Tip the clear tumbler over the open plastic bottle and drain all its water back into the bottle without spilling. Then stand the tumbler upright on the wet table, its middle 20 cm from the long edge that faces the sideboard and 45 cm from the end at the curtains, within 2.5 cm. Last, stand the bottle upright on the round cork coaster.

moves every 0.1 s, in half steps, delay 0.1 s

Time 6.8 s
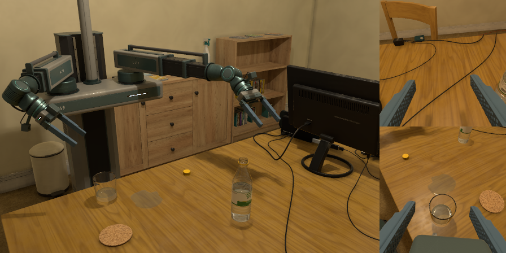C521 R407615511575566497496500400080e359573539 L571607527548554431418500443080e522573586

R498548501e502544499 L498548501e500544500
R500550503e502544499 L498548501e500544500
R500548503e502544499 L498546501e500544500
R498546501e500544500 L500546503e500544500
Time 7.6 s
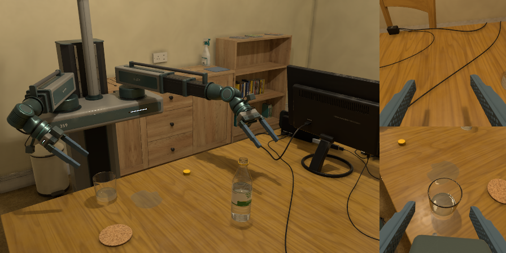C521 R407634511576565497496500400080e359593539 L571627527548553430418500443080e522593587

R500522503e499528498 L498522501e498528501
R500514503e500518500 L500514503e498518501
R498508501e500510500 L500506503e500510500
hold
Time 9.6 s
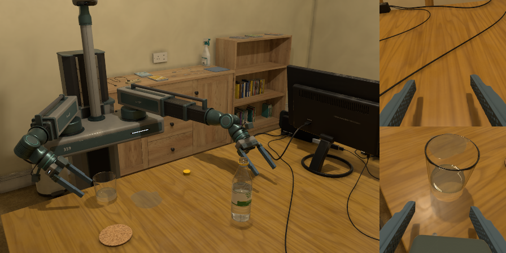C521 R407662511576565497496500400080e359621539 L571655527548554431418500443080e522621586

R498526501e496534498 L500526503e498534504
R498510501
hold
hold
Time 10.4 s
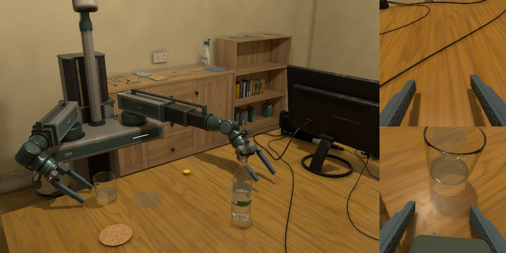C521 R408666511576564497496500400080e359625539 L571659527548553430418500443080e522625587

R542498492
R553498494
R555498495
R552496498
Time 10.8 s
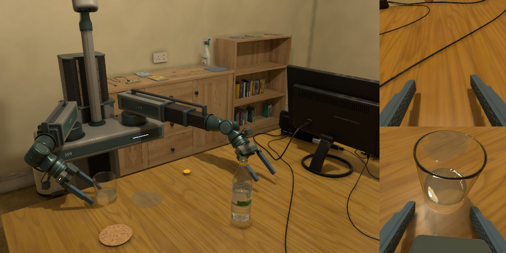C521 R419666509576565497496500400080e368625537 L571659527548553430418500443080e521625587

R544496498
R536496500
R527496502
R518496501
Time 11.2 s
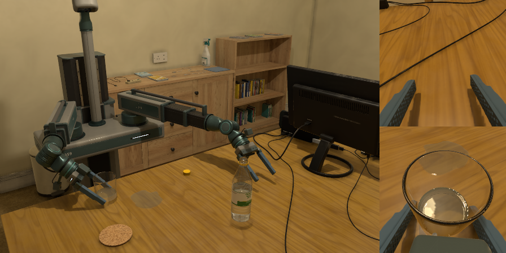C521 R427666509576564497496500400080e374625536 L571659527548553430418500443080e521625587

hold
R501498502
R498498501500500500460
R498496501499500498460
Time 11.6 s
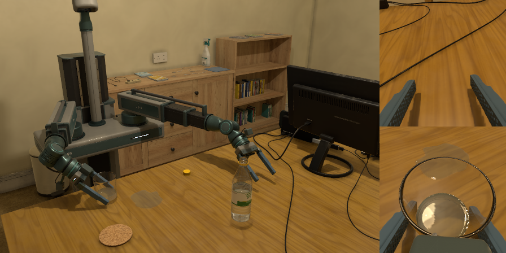C521 R428666509576565497496500400080e375625536 L571659527548553430418500443080e522625587

R498496501499500498460
hold
R500498503500498500490
R500498503500498500490
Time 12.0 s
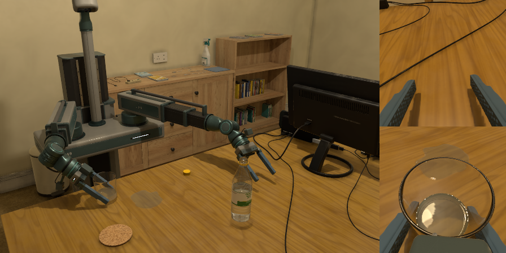C521 R428666509577564497496500400073e375625536 L571659527548553430418500443080e522625587

R498498501500500500490
hold
hold
hold
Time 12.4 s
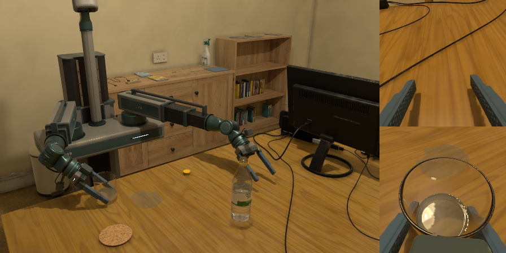C521 R428666509577564497496500400073e375625536 L571659527548553430418500443080e522625587

hold
R498496501 L498494501
R498486501e500488500 L498484501e500488500
R498470501e500472500 L498470501e500472500
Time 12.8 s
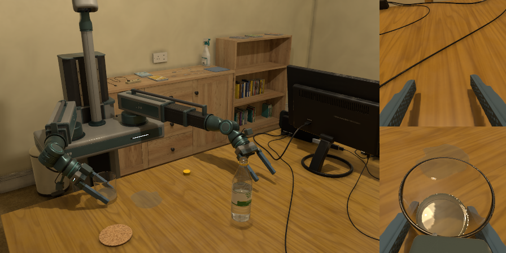C521 R428665509577564497496500400073e375625536 L571658527548553430418500443080e521625587

R500454503e500460500 L498454501e500460500
R500444503e497456500 L498446501e498456501
R498436501e494454499 L498436501e497454502
R498442501e496456498 L498442501e498456501
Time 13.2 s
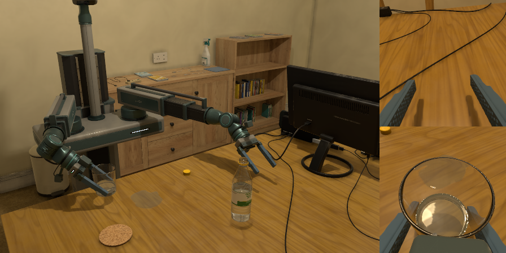C521 R428655509578563497496500400073e374615536 L571648527549551429418500443080e521615587

R498446501e499456498 L501446502e500456500
R501446502e499456498 L501446502e500456500
R498444501e499456498 L498446501e500456500
R498446501e499456498 L498448501e500456500
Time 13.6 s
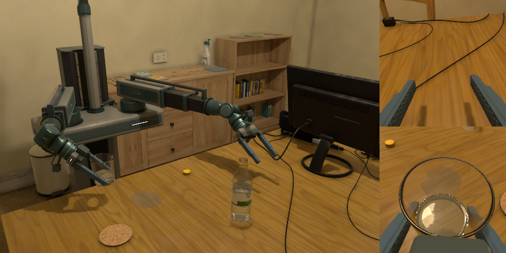C521 R428645509578563497496500400073e374605536 L571638527549551429418500443080e521605587

R498448501e500456500 L498448501e500456500
R500446503e500456500 L500446503e500456500
R498450501e500456500 L500450503e500456500
R498460501e504456499 L498460501e502456496
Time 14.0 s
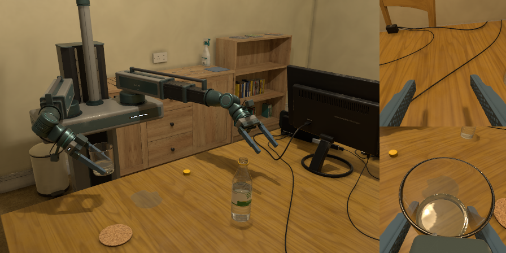C521 R428635509578563497496500400073e374595536 L571628527549552430418500443080e521595587

R498474501e504472499 L498474501e502472496
Re502492499 Le502492499
hold
hold
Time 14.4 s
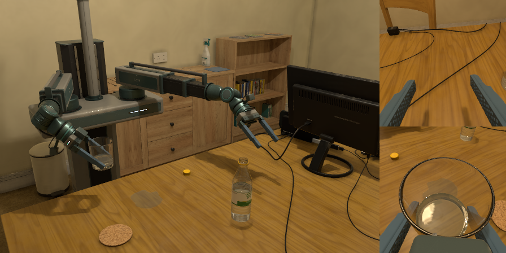C521 R428632509577564497496500400073e375592536 L571625527548553430418500443080e521592587

hold
R510494497499502498500
R524492491499506498500
R539490485499508496500
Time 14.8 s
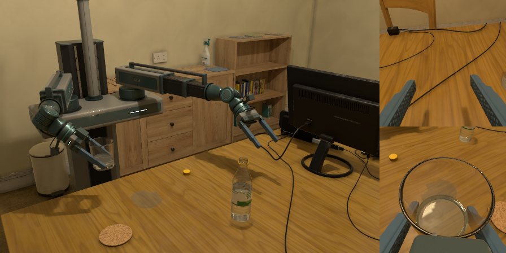C521 R431632508577564495494499400073e377592536 L571625527548553430418500443080e521592587

R552488479498510494500
R566486474497514492500
R576482468497516492500
R587480462495518491500
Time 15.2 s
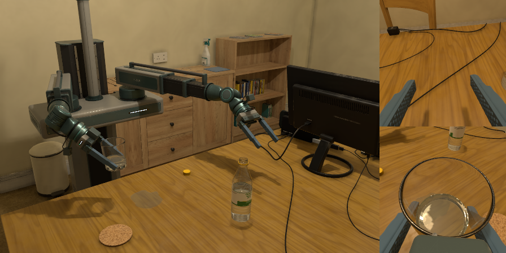C521 R445630502579560487485498401073e387592535 L571625527548553430418500443080e521592587

R592478458496520488500
R593476457496522488500
R593474457496522488500
R593474457496522488500
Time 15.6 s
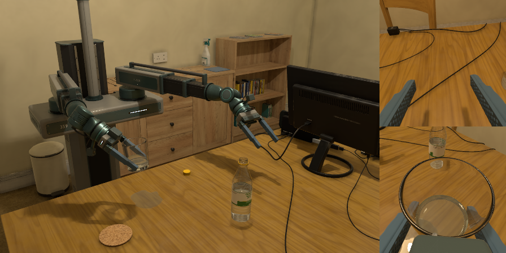C521 R465626492580554473469497405073e404592532 L571625527548553430418500443080e521592587

R592474455494522489500
R592474455494522489500
R592472455496522488500
R591472454494524487500
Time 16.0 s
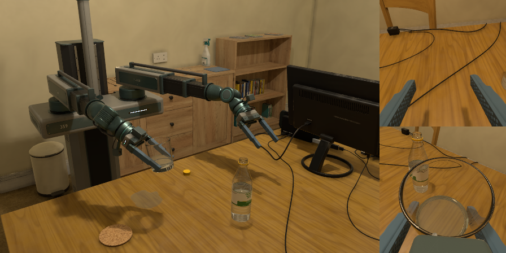C521 R486621482578546458454497411073e422592530 L571625527548553430418500443080e521592587

R588470454493524488500
R583472457494522489500
R576474461496520488500
R565476467497518490500 L498496501
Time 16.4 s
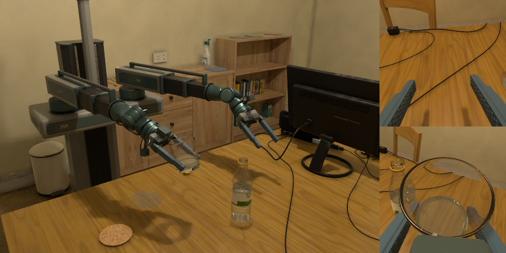C521 R504616473573539444439498420073e442592527 L571625527548553430418500443080e521592587

R553478474495516491500
R539482482495512494500
R526486487499508496500
R512492493
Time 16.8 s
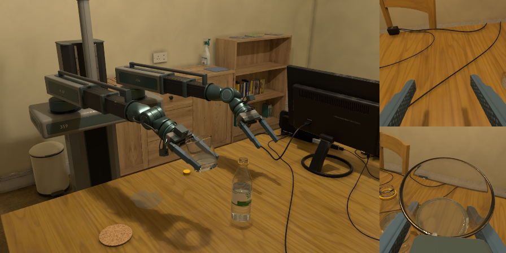C521 R514614468569534436432500427073e453592526 L571625527548553430418500443080e521592587

R502494499499502498500
hold
hold
R498496501
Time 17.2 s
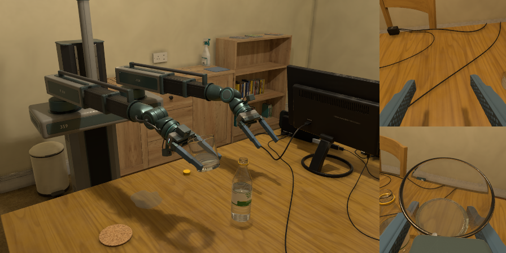C521 R515613467568534435431500427073e453592526 L571625527548553430418500443080e521592587

hold
hold
hold
hold
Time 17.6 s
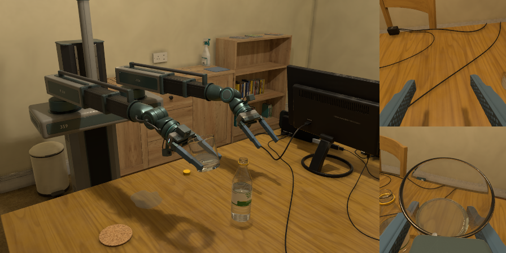C521 R515613467568534436431500427073e453592526 L571625527548553430418500443080e521592587

R503498500497500505500
R506500498491500512500
R512504496488500517500
R515506496485498522500
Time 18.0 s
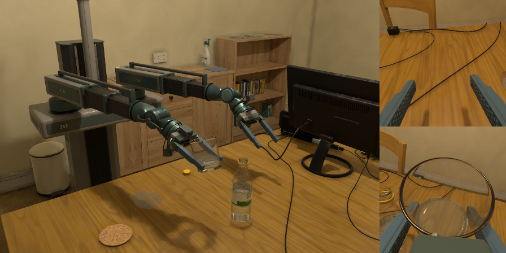C521 R516615467566536434432490427073e457592526 L571625527548553430418500443080e521592587

R516506495483498526500
R518506494479500529500
R519504492478500530500
R519502492478498530500
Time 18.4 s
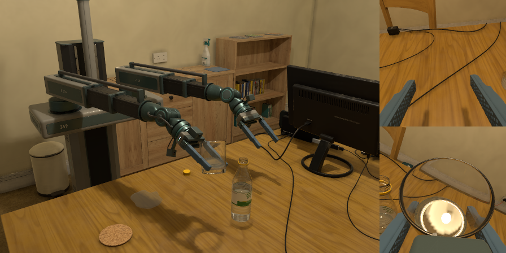C521 R521617465558539429437466430073e465592527 L571625527548553430418500443080e521592587

R517500492481498530500
R518498494479500529500
R518496494478500530500
R517494492479500532500
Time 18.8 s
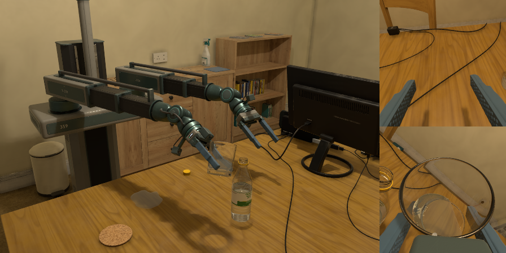C521 R525617463549540423449442437073e474592528 L571625527548553430418500443080e521592587

R517492492479498529500
R517490492479498529500
R515488493481500528500
R516488495483500524500
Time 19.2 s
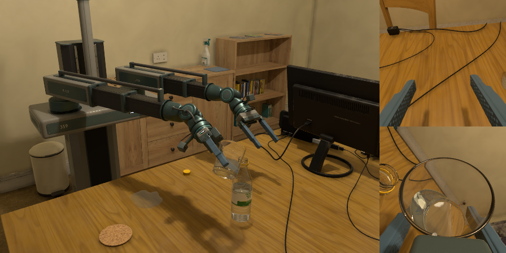C521 R529616461541539417465423446073e482592528 L571625527548553430418500443080e521592587

R512488496486498518500
R509488495488500514500
R506488498491500512500
R506490501493500508500
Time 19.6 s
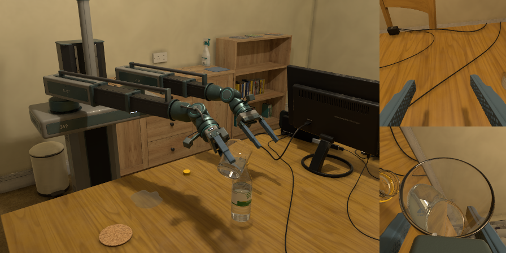C521 R532615460537536414475415453073e488592529 L571625527548553430418500443080e521592587

R501492502497500505500
hold
hold
hold
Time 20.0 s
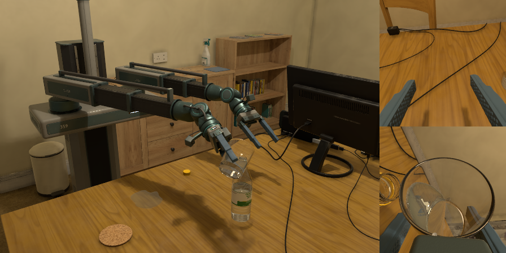C521 R532615460536536414477414455073e489592529 L571625527548553430418500443080e521592587

hold
hold
hold
hold
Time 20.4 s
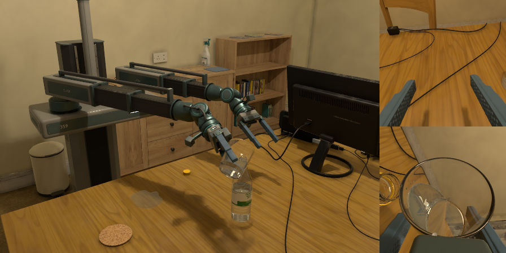C521 R532615460536536414477414455073e489592529 L571625527548553430418500443080e521592587

hold
hold
R496494501497498502500
R494492502495498507500
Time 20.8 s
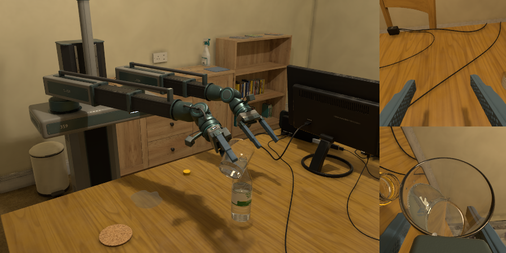C521 R532615460536536414478413455073e488592529 L571625527548553430418500443080e521592587

R494492502495498509500
R497490502493498511500
R498488501491496512500
R498486501491496512500
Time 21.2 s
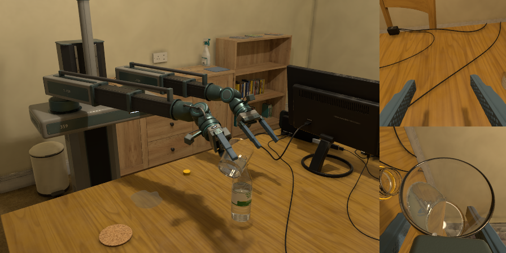C521 R532614460535534413486410459073e489592530 L571625527548553430418500443080e521592587

R498486501491498512500
R496488501492498509500
R496490501493498508500
R496490501495500507500
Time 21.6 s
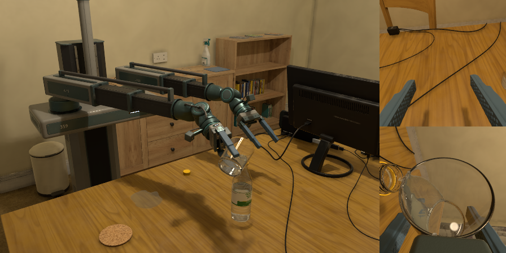C521 R531612460534532412494407464073e489592530 L571625527548553430418500443080e521592587

R498492501497500505500
R498492501495500504500
R497492500497500502500
R498494501497500502500
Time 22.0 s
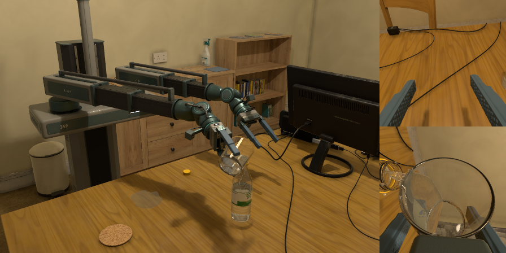C521 R532611460533531411497406467073e490592531 L571625527548553430418500443080e521592587

hold
R497494502498500501500
R497492502497498502500
R498492501497498502500
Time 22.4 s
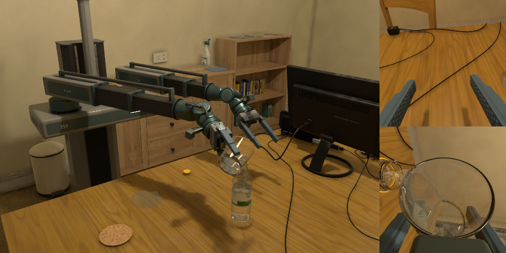C521 R532611460533530410499405468073e490592531 L571625527548553430418500443080e521592587

R497494500497500502500
R497494500498500504500
R497494502497500502500
R497492502497500502500
